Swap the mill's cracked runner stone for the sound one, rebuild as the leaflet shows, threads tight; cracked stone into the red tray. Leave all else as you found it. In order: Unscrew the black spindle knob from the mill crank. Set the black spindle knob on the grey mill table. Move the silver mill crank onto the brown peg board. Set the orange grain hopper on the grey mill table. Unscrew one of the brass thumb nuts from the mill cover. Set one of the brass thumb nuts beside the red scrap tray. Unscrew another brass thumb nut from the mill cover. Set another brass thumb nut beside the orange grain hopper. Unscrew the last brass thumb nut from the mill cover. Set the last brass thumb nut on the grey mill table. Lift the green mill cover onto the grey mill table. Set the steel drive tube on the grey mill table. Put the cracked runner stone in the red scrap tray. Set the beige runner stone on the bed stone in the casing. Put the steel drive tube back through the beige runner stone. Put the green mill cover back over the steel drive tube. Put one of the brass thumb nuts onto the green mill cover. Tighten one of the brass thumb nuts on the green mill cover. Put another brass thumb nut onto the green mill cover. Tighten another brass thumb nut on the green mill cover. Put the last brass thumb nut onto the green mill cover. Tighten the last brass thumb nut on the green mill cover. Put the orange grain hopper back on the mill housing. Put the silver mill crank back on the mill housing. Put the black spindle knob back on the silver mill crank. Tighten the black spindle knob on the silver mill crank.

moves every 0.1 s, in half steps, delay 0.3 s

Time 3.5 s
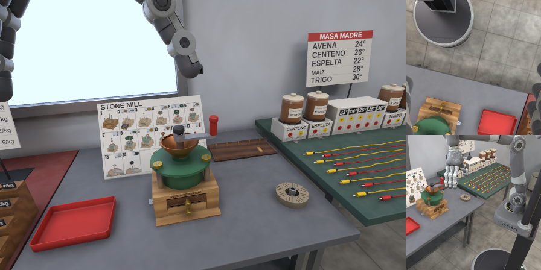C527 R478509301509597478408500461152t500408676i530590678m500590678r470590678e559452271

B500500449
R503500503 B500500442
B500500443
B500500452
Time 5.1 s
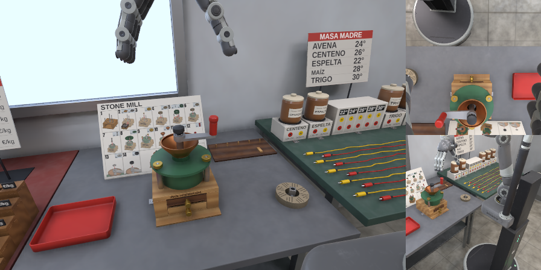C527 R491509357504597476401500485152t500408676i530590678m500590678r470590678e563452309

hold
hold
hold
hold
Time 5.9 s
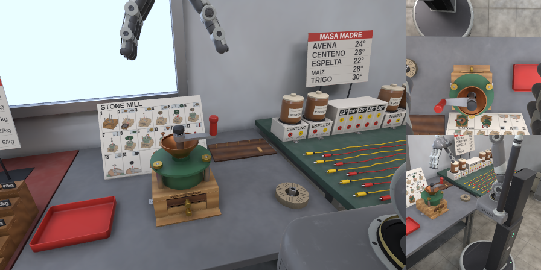C527 R490510364503597476401500489152t500409676i530589678m500589678r470589678e562452316

R495542532507582499500t500508499i500489499m500489499r500489499
R495542532509584498500t500507500i500489500m500489500r500489500e501494476
R495542532507584496500t500506500i500488500m500488500r500488500e498496478
R494540531507584496500t500507500i500487500m500487500r500487500
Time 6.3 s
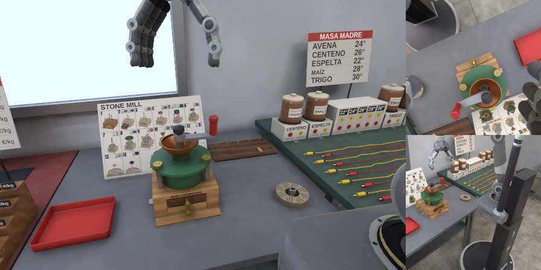C527 R489517371493598482408501540128t500422676i530574678m500574678r470574678e564451313

R494542533506584495500t500507500i500488500m500488500r500488500
R494542533503584495500t500508499i500488500m500488500r500488500
R493542532503584495500t500509499i500488500m500488500r500488500
R494544533503584495500t500510500i500488500m500488500r500488500
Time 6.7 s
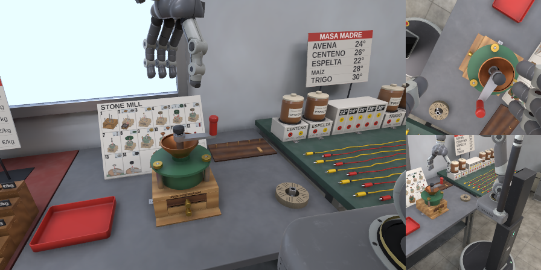C527 R487527378489599493451501587106t500430676i530559678m500559678r470559678e563451311

R494544533502586493500t500511500i500488500m500488500r500488500
R492544535501588492500t500511500i500488500m500488500r500488500
R491544536499590493500t500511500i500495500m500495500r500495500
R492546538498590494500t500511500i500495500m500495500r500495500
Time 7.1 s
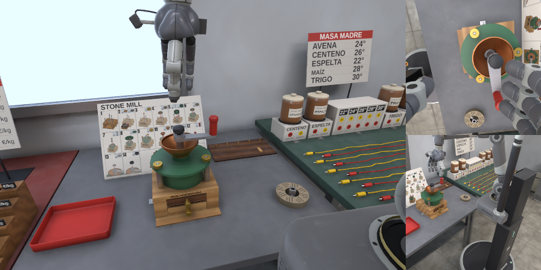C527 R486536386492600500515501599083t500439676i530545678m500545678r470545678e559452315

R494550536496590495500t500512500i500496500m500496500r500496500
R494550533496582495500t500512500
R495544525497560497500t500501500i500499500m500499500r500499500
R496532514499536498500t500512498i500493499m500493499r500493499
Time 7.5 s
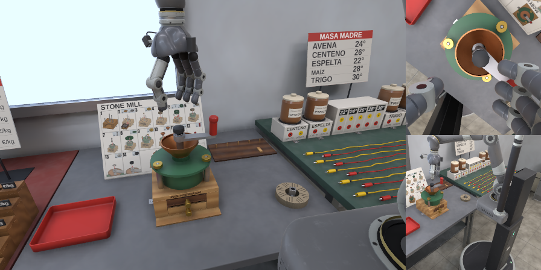C527 R484547394498600501575501567063t500452676i530538678m500538678r470538678e551456322

R498516504500516500500t500505500i500499500m500499500r500499500
R501504502t500511498i500495499m500495499r500495499
Rt500501500i500503500m500503500r500503500
hold
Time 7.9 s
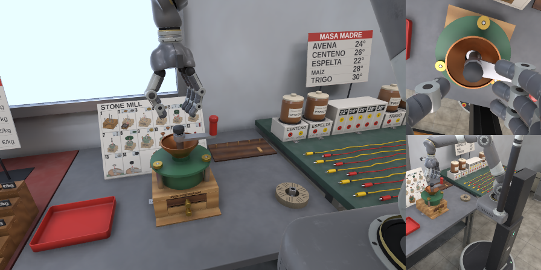C527 R483554397500600499592500540051t500459675i530534678m500534678r470534678e546459326

R502504499t500498501
R500514497
R500528497
R500542500
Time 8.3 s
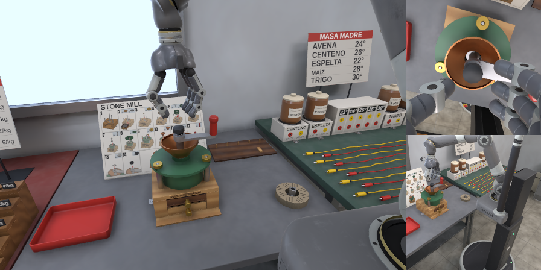C527 R483554397500600500592500540048t500463675i530535678m500535678r470535678e546459326

R500550500
R502542499
R502528499t500506500i500495500m500495500r500495500
Rt500512500i500489500m500489500r500489500
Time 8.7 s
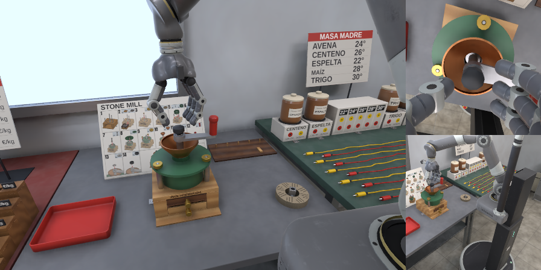C527 R483563397500600500592500540050t500462676i530536678m500536678r470536678e545461328

R500502500i500489500m500489500r500489500
R500500500t500505499i500498500m500498500r500498500
Rt500517494i500493498m500493498r500493498
Rt500531486i500486495m500485495r500486495
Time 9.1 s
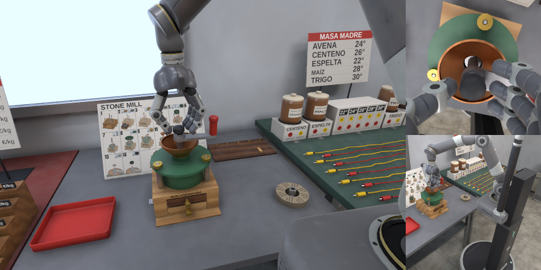C527 R484567397500600500592500540034t500470676i530527678m500527678r470527678e544461328

R503500500500486500500t500537482i500482494m500481494r500482494
R504498502500446500500t500533484
R508498504500412500500t500529486i500493498m500476492r500493498
R511496507500398500500t500523490i500499501m500477494r500499501
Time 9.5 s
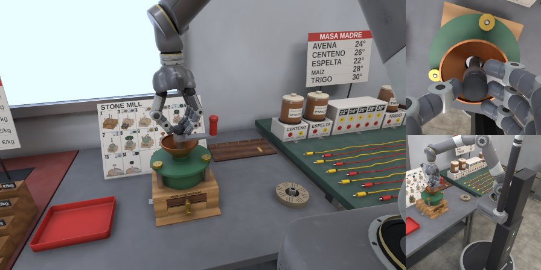C527 R483567396500600500590500544029t500477674i530515674m500529678r470515674e544461328

R509496508500394500500t500518493i500503502m500481495r500503502
R508496509501394502500t500513495i500506503m500484496r500506503
R506498511501396502500t500510497i500507503m500486497r500507503
R505498509500396500500t500507498i500507503m500488498r500507503
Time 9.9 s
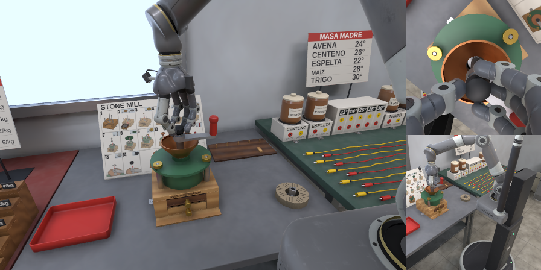C527 R483567396501600500538500593029t500478674i530510673m500530678r470510673e547461330

R502498509500394500500t500507498i500506502r500506502
R501500507500394500500t500507498
R499500506500394500500t500507498i500503501m500491498r500503501
R498500504500394500500t500508497i500502500r500502500
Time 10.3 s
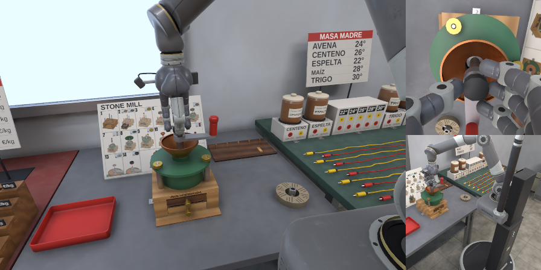C527 R484567396500600500460500592030t500475675i530518676m500528678r470518676e550461333

R498500504500394500500t500509497i500501500r500501500
R498500504500396500500t500510497
R497500503500396500500t500512496i500499499m500490497r500499499
R498500501500394500500t500514495i500497499m500489496r500497499
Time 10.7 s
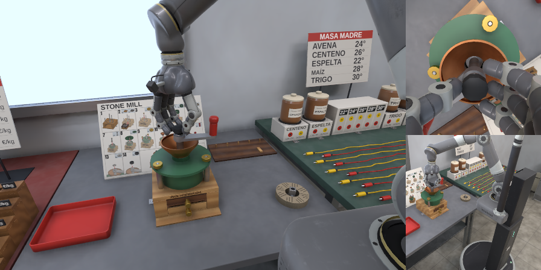C527 R484567397500600500406500535030t500474675i530520677m500527678r470520677e553462336

R497500500500394500500m500488496
R497500500498414501500t500508498i500499500m500493498r500499500
R496500498498456501500t500500501i500501500m500499500r500501500
R496500498t500498500i500504500m500501500r500503500
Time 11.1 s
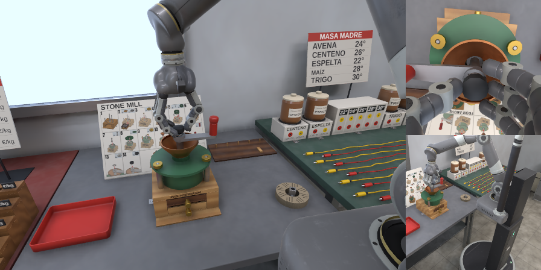C527 R484567397501600500409501458030t500475675i530518676m500528678r470518676e556463339

Rt500497500i500505501m500502500r500505501
R499500498t500496500i500506501m500504500r500506501
R500500500t500493500i500509501m500507500r500510501
Rt500490500i500511501r500512501
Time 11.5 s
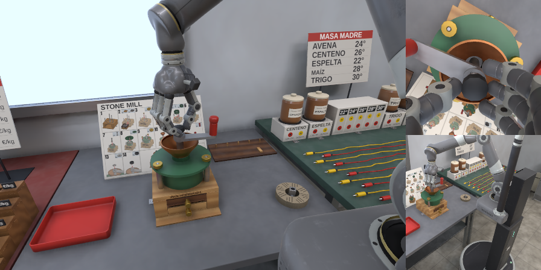C527 R484567397500600500419500441034t500472676i530521676m500529678r470520676e556463340

Rt500492500i500510501r500510501
Rt500496500
Ri500504501r500503501
hold
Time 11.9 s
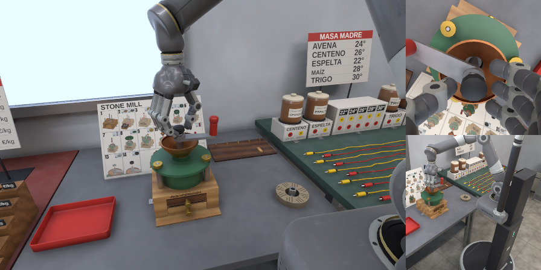C527 R484567397500600500419500441049t500464676i530532677m500535678r470532677e556463340

hold
R497498500500524500500r500501500
R493496498500546500500
R482498497500554500500
R475500497500550500500
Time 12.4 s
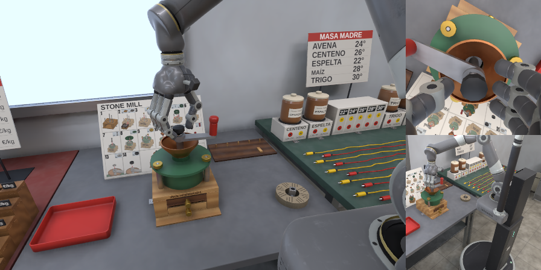C527 R483567397500600500415500448050t500463676i530535678m500536678r470535678e556463340

R473500512500530500500
R474500522500510500500
R467502519t500505499
R461502509t500507499
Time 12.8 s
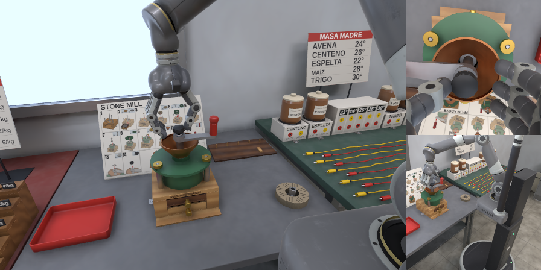C527 R480566397500600500402500478054t500459676i530535678m500536678r470536678e553464339

R459500497t500508499
R456500490t500510499
R449500482t500510499
R450500471t500508499
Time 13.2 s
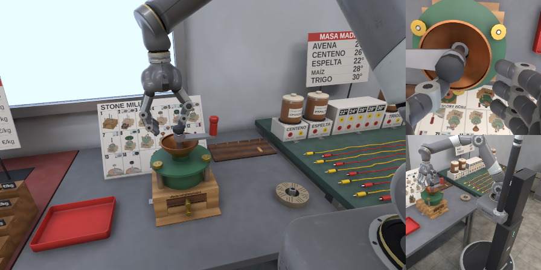C527 R473566402501600500402501480055t500457676i530535678m500536678r470536678e547468344

R479500445t500501500
R512500423t500497500
R547496446
R562496488
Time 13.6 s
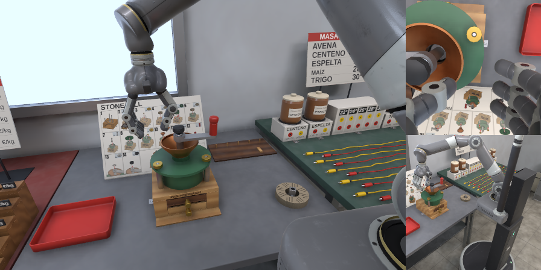C527 R463567394501600499402501480046t500467676i530535678m500536678r470536678e543469343

R556500511t500498500
R538502515
R528500521
R524500532t500496501
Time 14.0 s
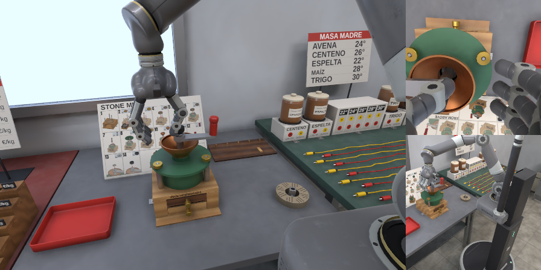C527 R474566388500600500402500480047t500465675i530535678m500536678r470536678e551462336

R517500543t500495501
R505500550
R488502546
R478500536t500504500
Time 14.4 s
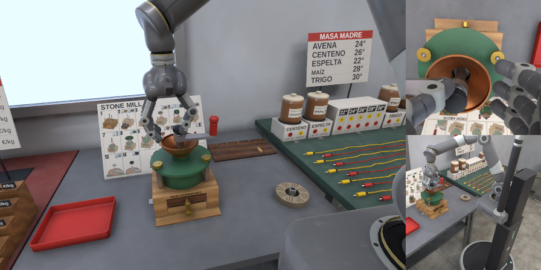C527 R480566392500600499402500481054t500459676i530535678m500536678r470536678e553462337

R466500522t500506500
R460500512t500507499
R459500500t500509499
R455500493t500511499
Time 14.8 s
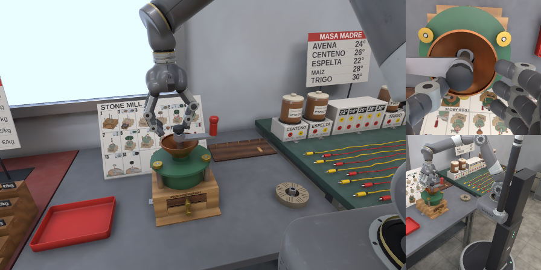C527 R477566400500600500402500480057t500456677i530535678m500536678r470536678e550466342

R449500482t500511498
R448500471t500509498
R476500445t500501500
R510498424t500497501
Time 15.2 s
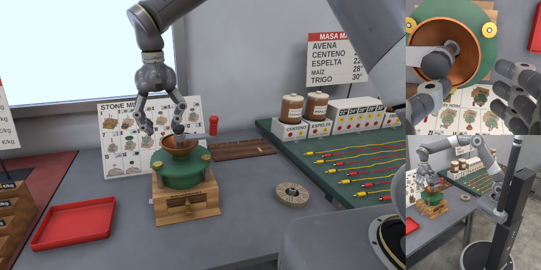C527 R467566400500600499402500479049t500463676i530535678m500536678r470536678e544470345

R547496446501500502500t500496501
R564498487
R556502511t500498500
R537500516
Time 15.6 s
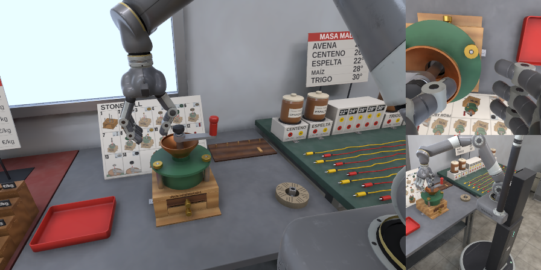C527 R468566387500600501402500479049t500464676i530535678m500536678r470536678e547464338

R526500523
R522500531t500496501
R517498543
R507500546t500497500
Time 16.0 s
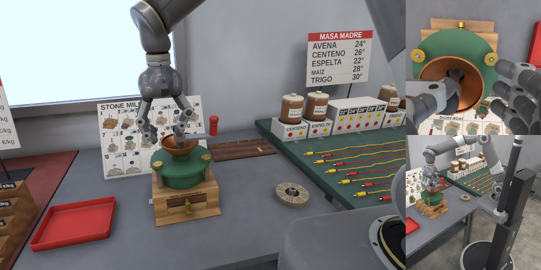C527 R476566388500600500402500480048t500465676i530535678m500536678r470536678e552462336

R498502533t500502499
Rt500504499
Rt500505499
R494498499t500506499
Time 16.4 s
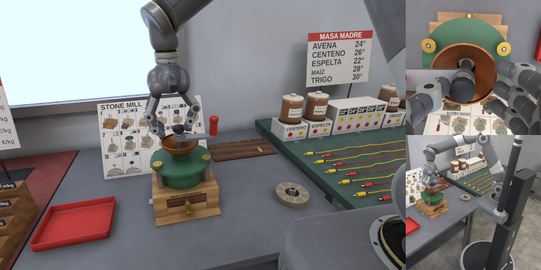C527 R480566395500600500402500480055t500457677i530535678m500536678r470536678e553463338

R493500504t500507499
R486498514t500508499
R477498526t500509499
R465500523t500510498
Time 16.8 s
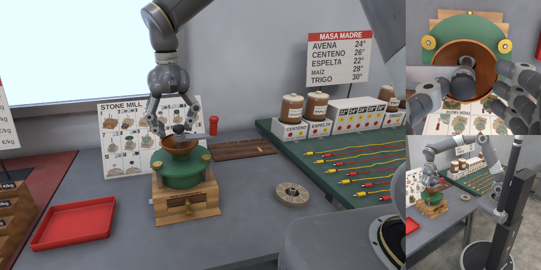C527 R480566396500600500402500480055t500457676i530535678m500536678r470536678e553463339

R459500513t500511498
R456498500t500512498
R456498490t500512498
R448500481t500510498
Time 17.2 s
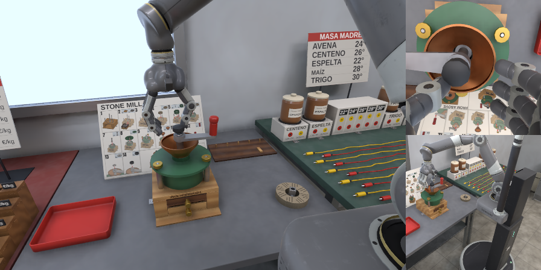C527 R475566401500600500402500479054t500458676i530535678m500536678r470536678e549467343

R449500472t500505499
R475500448t500496501
R510498424t500494502
R545496445t500493502
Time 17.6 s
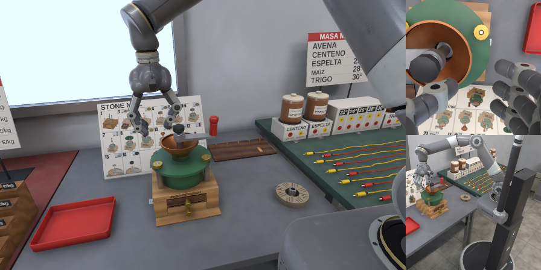C527 R464566398500600500402500479043t500469674i530535678m500536678r470536678e543470344

R564498487t500496501
R557502513
R538500515
R528498521t500497500
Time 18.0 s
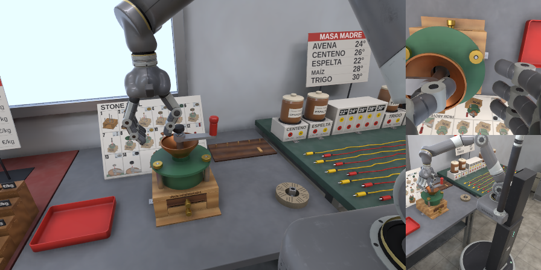C527 R470566387500600501402500479049t500464676i530535678m500536678r470536678e547464337

R522500531t500496500
R516500541t500496500
R505500550t500497500
R490502547
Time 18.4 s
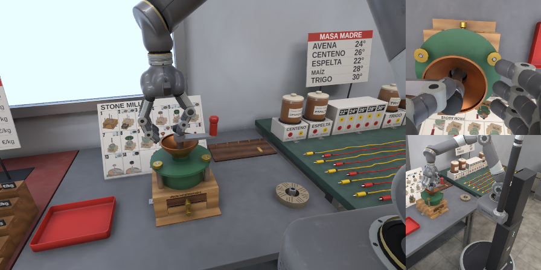C527 R479566390500600499402500480050t500463676i530535678m500536678r470536678e553462336

R476500537t500504500
R466498522t500506499
R460500512t500508499
R457500501t500509499
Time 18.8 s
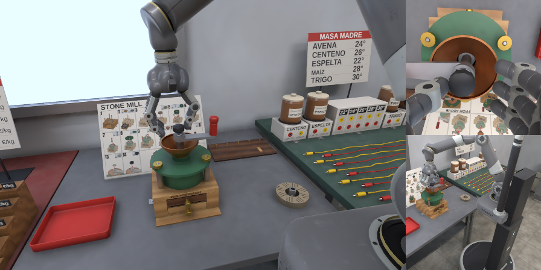C527 R479566398500600500402500480057t500456676i530535678m500536678r470536678e552464339

R454500491t500510499
R449500482t500511499
R449500472t500508499
R476500445t500501500
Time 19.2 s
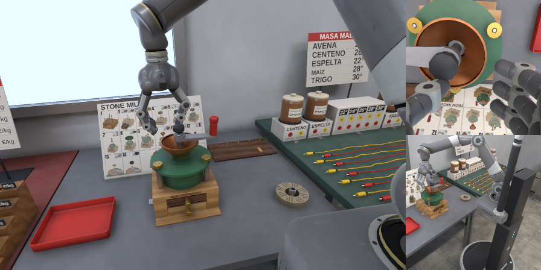C527 R470566401500600500402500479053t500460676i530535678m500536678r470536678e546469344

R510498424t500497500
R545496445
R564498487
R554502513t500498500
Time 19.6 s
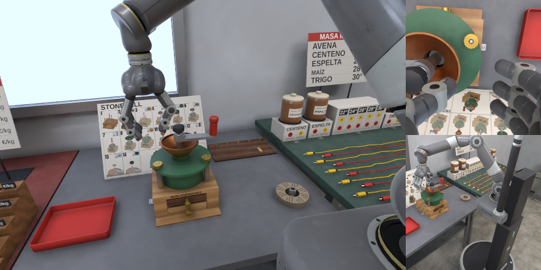C527 R465566389500600500402500479047t500466676i530535678m500536678r470536678e545466339

R537500516
R528498521
R524500532t500496501
R517500543
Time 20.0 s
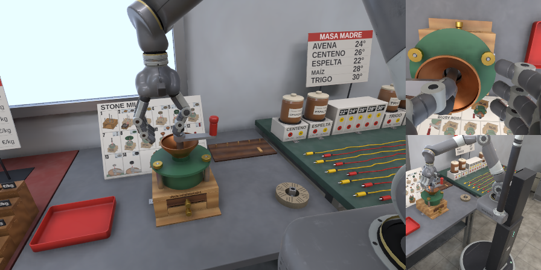C527 R476566388500600500402500480048t500465675i530535678m500536678r470536678e552462335

R505500550t500497501
R488500546t500502500
R481500536500504500500
R500500526501542502500t500506499
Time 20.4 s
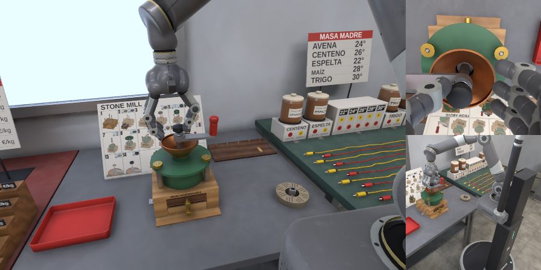C527 R480565395500600500402500481055t500457677i530535678m500536678r470536678e553463338

R521500516501582502500t500507499
R521498504501600502500t500507499
R510500497501600502500
R503500495501598502500t500501500
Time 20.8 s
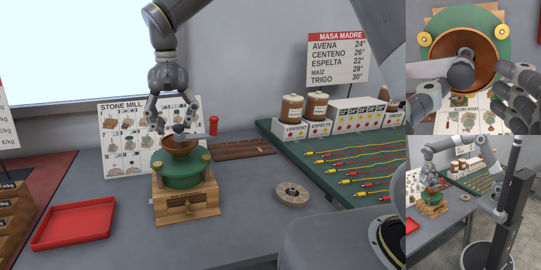C527 R480566401500600500400500503053t500459676i530535678m500536678r470536678e551465340

R501500492501600502500
R500500490501600502500
R498500491501598502500t500503499
R501500492501600502500t500504499
